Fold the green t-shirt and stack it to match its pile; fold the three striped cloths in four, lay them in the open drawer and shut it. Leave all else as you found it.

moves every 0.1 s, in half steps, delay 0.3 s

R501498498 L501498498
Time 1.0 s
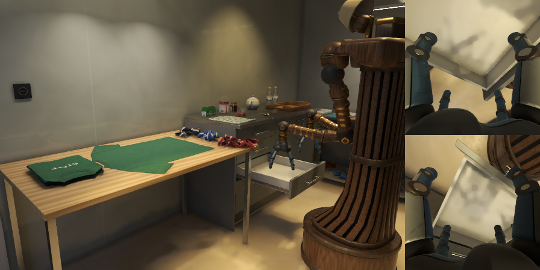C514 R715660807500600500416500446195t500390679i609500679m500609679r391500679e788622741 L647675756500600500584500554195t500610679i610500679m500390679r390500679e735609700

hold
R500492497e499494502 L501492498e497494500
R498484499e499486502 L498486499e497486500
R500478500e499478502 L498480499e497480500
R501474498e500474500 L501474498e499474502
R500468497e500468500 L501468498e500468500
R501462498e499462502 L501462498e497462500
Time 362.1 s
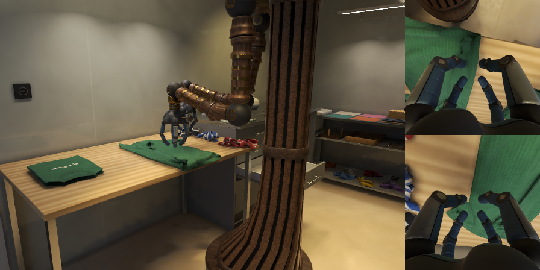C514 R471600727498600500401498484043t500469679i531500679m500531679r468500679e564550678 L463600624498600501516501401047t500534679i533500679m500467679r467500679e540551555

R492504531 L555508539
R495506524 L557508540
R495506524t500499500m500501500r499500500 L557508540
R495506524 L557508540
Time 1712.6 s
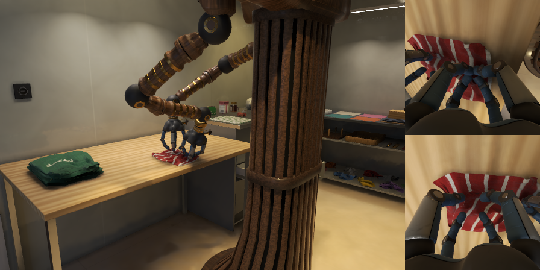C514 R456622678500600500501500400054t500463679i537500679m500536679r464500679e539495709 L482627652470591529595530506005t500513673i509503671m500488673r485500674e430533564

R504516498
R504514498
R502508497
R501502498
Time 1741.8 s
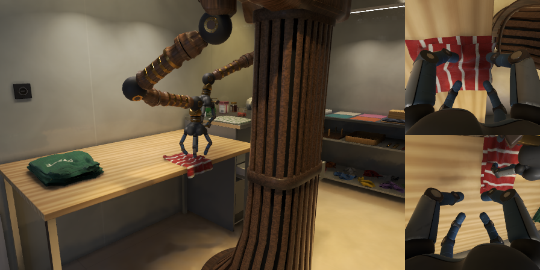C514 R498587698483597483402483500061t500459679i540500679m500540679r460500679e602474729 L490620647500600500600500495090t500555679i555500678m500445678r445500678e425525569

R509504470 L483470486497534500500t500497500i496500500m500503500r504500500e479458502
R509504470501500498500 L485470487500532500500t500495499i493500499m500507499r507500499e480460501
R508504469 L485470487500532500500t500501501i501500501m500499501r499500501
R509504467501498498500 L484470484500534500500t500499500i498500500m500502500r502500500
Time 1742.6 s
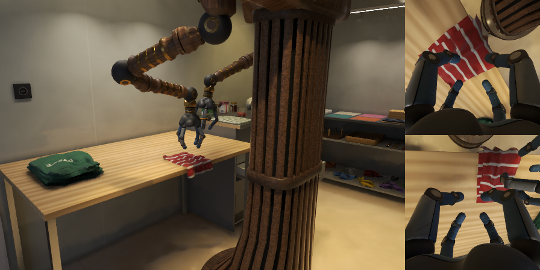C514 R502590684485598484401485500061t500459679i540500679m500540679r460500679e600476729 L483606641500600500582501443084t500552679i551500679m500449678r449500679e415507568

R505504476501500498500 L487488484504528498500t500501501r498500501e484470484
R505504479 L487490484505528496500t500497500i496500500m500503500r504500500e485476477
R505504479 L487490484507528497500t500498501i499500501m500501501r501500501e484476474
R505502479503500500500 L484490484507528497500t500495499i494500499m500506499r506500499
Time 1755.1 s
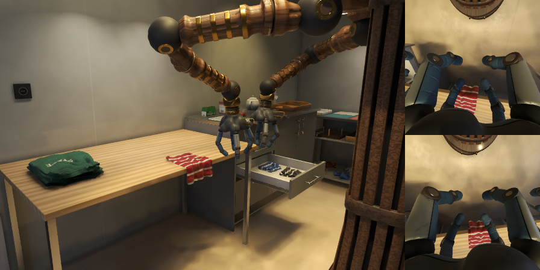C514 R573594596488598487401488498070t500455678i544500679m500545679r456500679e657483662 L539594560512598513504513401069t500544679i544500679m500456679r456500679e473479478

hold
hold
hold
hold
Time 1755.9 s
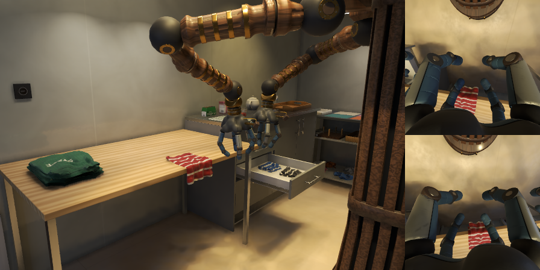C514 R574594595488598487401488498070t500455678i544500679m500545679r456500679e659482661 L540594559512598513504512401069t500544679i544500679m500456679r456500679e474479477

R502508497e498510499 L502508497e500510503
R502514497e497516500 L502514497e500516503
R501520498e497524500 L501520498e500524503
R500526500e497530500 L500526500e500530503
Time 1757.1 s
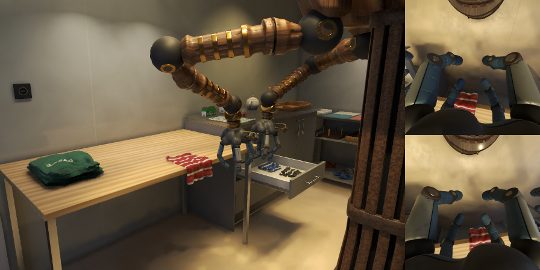C514 R574610595488598487401488498070t500455678i544500679m500545679r456500679e659498661 L540610559512598513504512401069t500544679i544500679m500456679r456500679e474494477

R501536498e497538500 L501536498e500538503
R501538498e497540500 L501538498e500540503
R501540498e498542499 L501540498e500542503
R501536498e498538499 L501536498e500538503
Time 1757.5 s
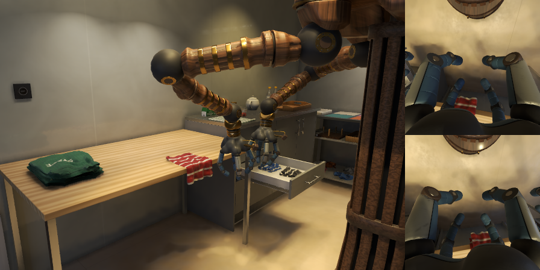C514 R574619595488598487401488498070t500455678i544500679m500545679r456500679e659506661 L540619559512598513504512401069t500544679i544500679m500456679r456500679e474503477

R503532500e497534500 L501532498e500534503
R501536498e497538500 L501536498e500538503
R501538498e497542500 L501538498e500542503
R501540498e498542499 L501540498e500542503
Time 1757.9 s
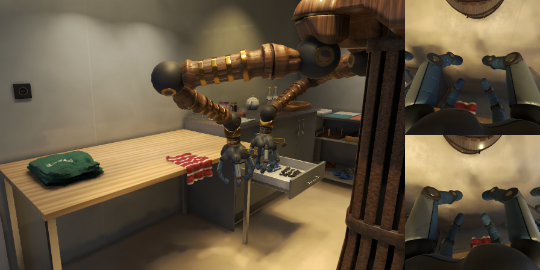C514 R574628595488598487401488498070t500455678i544500679m500545679r456500679e659515661 L540628559512598513504512401069t500544679i544500679m500456679r456500679e474511477

R501540498e498540499 L501540498e500540503
R501534498e497536500 L501534498e500536503
R501536498e497540500 L501536498e500540503
R501542498e498544499 L501542498e500546503
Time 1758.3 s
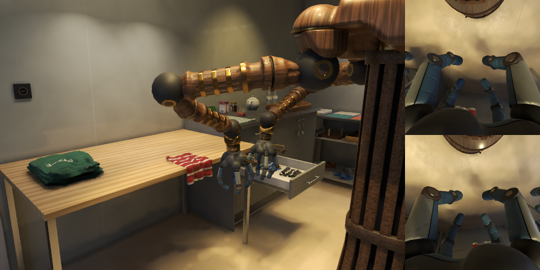C514 R574636595488598487401488498070t500455678i544500679m500545679r456500679e659524661 L540636559512598513504512401069t500544679i544500679m500456679r456500679e474520477

R501542498e498542499 L500542500e500544503
R501538498e498538499 L500538500e500540503
R501532498e497534500 L503532500e500536503
R501532498e497536500 L502532497e499536502
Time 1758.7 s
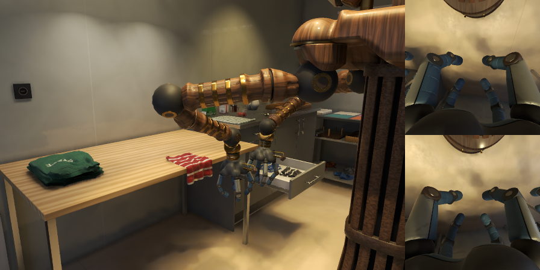C514 R574645595488598487401488498070t500455678i544500679m500545679r456500679e659533661 L540645559512598513504512401069t500544679i544500679m500456679r456500679e474529477

R501538498e498542499 L501538498e499540502
R501542498e498542499 L501542498e500542503
R503534500e498536499 L501534498e500536503
R501534498e498536499 L501534498e500536503
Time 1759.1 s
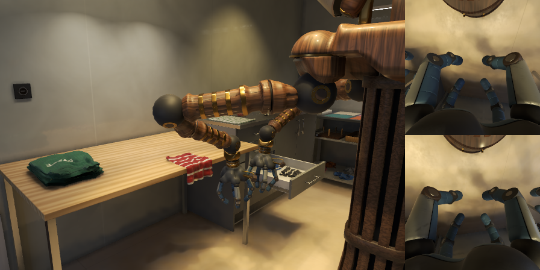C514 R574654595488598487401488498070t500455678i544500679m500545679r456500679e658541661 L540654559512598513504512401069t500544679i544500679m500456679r456500679e474537477

R501532498e497534500 L501532498e500534503
R501536498e497538500 L501536498e500540503
R500540500e498544499 L500540500e500544503
R500540500e498542499 L500540500e500542503
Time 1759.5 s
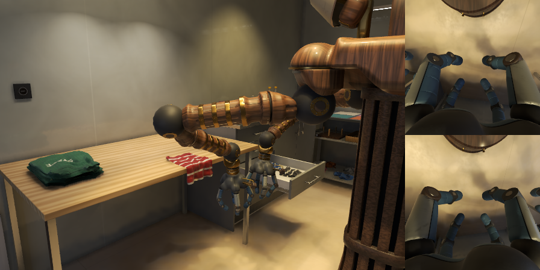C514 R574662595488598487401488498070t500455678i544500679m500545679r456500679e659550661 L540662559512598513504512401069t500544679i544500679m500456679r456500679e474546477

R501536498e497538500 L503536500e500538503
R501540498e497542500 L503540500e500542503
R501542498e498544499 L501542498e502546501
R501534498e498538499 L501534498e500538500
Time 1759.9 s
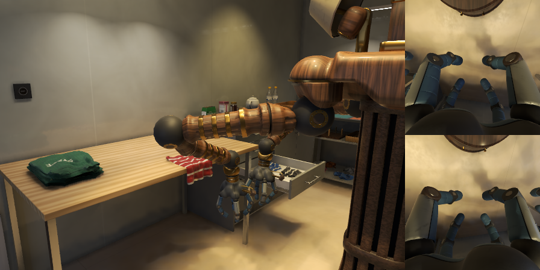C514 R574671595488598487401488498070t500455678i544500679m500545679r456500679e659559661 L540671559512598513504512401069t500544679i544500679m500456679r456500679e474555477

R501532498e497534500 L501532498e499534502
R501534498e497536500 L501534498e499536502
R501530498e499536502 L500530500e499534502
R502524501e500528500 L500524500e499528502
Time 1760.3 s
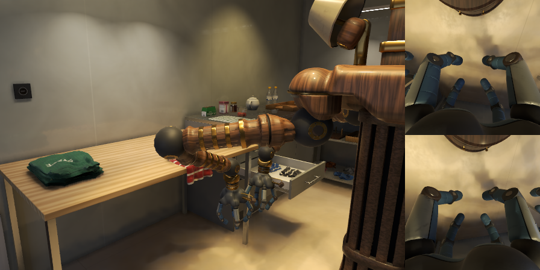C514 R574680595488598487401488498070t500455678i544500679m500545679r456500679e659567661 L540680559512598513504512401069t500544679i544500679m500456679r456500679e474563477

R502518501e500520500 L501518498e499520502
R501510498 L501510498e500512503
hold
hold
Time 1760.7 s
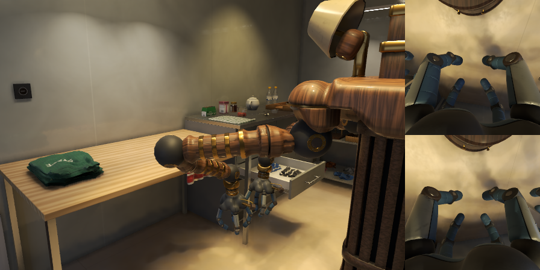C514 R574687595488598487401488498070t500455678i544500679m500545679r456500679e659575661 L540687559512598513504512401069t500544679i544500679m500456679r456500679e474571477

hold
hold
R489494505510500510500 L493494510509500509500
R477486511519500518500 L485486521519500518500
R474480513521500522500 L485482524521500522500
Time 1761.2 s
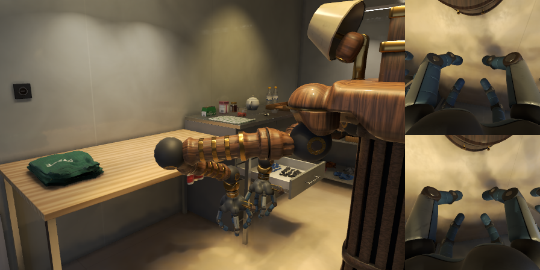C514 R574688595488598487401488498070t500455678i544500679m500545679r456500679e659576661 L540688559512598513504512401069t500544679i544500679m500456679r456500679e474572477

R474480513521500522500 L485482524521500522500
R474482513521502522500 L484482526521500522500
R472484512521502522500e501520496 L484482526521500522500e502520501
R474484513521500522500 L484482526523500523500e503522500
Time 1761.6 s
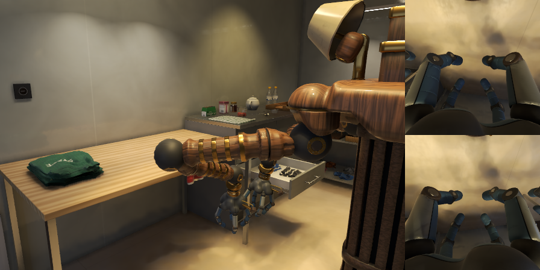C514 R570685597477597498403477496070t500455678i544500679m500545679r456500679e659577661 L537685563501597523502523403069t500544679i544500679m500456679r455500679e474573476

R474482513521500522500 L484482523523500523500e504526498
R474482513521502522500 L484484523521500522500e504526501
R472482512523502523500 L485484524521500522500
R474484513523500523500 L484482526521500522500
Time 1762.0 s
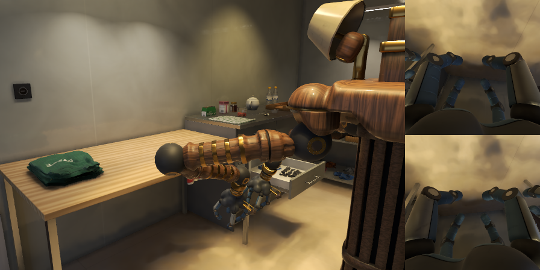C514 R563681601461591513408462491070t500455678i544500679m500545679r456500679e660581660 L532681570485591538496538408069t500544679i544500679m500456679r455500679e474577475

R474484513521500522500 L484482526521500522500
R472484515522500521500e490528490 L485484524522500521500
R474484513522502521500e487528491 L484484526524502522500
R474484513521502522500e490528490 L483484524523500523500
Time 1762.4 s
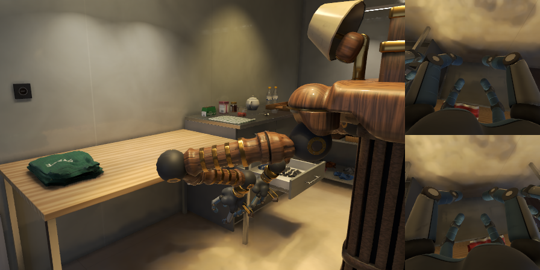C514 R556677605447580527415449485070t500455678i544500679m500545679r456500679e660588659 L528677576471580552488551415069t500544679i544500679m500456679r455500679e476583475

R474484513521500522500e491528489 L484484526521500522500
R474484513523500523500e488528489 L485484524521500522500
R474484513523500523500 L483484524521500522500
R478486514521500522500 L483486520521500522500
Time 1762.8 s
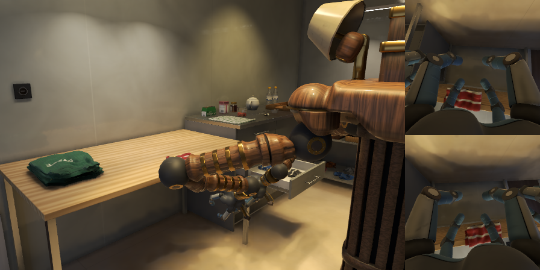C514 R549673609435565539424439476070t500455678i544500679m500545679r456500679e658594657 L523673582459565564478562424069t500544679i544500679m500456679r455500679e477589476

R482484514521500522500 L486486517522500521500e511522513
R485486514521500522500 L485486514522500521500e510520514
R484486516521500522500 L484486516521500522500e510522514
R484488516521500522500 L484488516521500522500e512524514
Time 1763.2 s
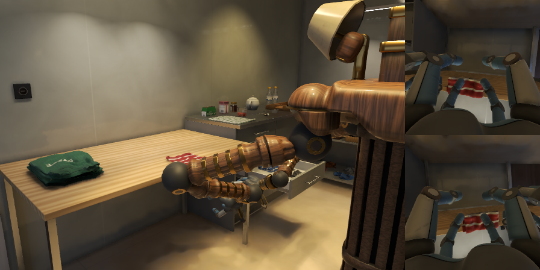C514 R543669612426548547434432467070t500455678i544500679m500545679r456500679e656600654 L520669588451549572469567433069t500544679i544500679m500456679r455500679e479595478

R486486517521502522500 L484486516521500522500e512522514
R484486516521502522500 L485486514521500522500
R484486516522500521500 L484486516522500521500e517538500
R484488516522500521500 L484486516522500521500e519548484
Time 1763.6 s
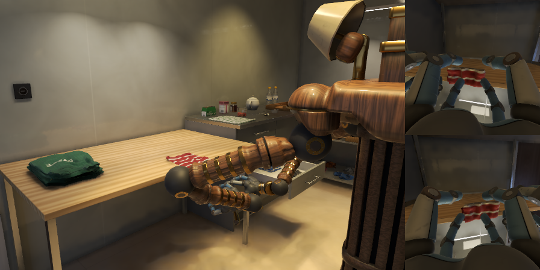C514 R539665616419525554448428454070t500455678i544500679m500545679r456500679e654604652 L515665592444525579456571446069t500544679i544500679m500456679r455500679e481599481

R484486516521500522500 L484486516521500522500e519542491
R484486516521500522500e494528484 L484486516521500522500e521538495
R483486517521500522500e508540479 L484488516522500521500e521542491
R483486517521500522500e502536480 L484488516522500521500e520538499
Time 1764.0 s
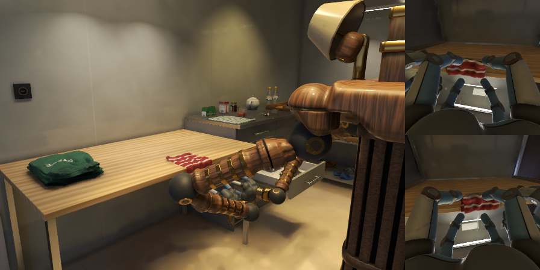C514 R535662620417502556459429443070t500455678i544500679m500545679r456500679e651609650 L511661596442502581444571458069t500544679i544500679m500456679r455500679e485607481

R484486516521500522500e499534480 L481486516521500522500e522536501
R484486516522500521500e502538477 L481484516521500522500e524538497
R484488516522500521500e492532477 L484486516522500521500e523534506
R483486517519500521500e477522481 L483486517522500521500e525532510
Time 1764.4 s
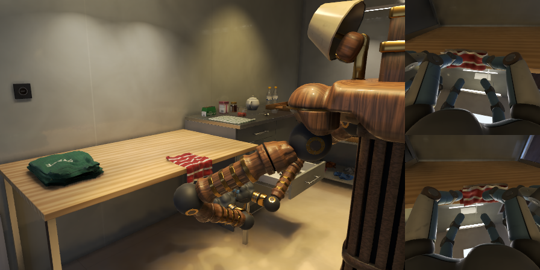C514 R531658624419479555471433431070t500455678i544500679m500545679r456500679e651616646 L508658600443479580432567469069t500544679i544500679m500456679r455500679e489615480

R484488516518500520500e482522480 L484488516519500521500e525534506
R491492509512500511500e493518485 L491492509511500513500e516522502
R500496503505500503500
hold
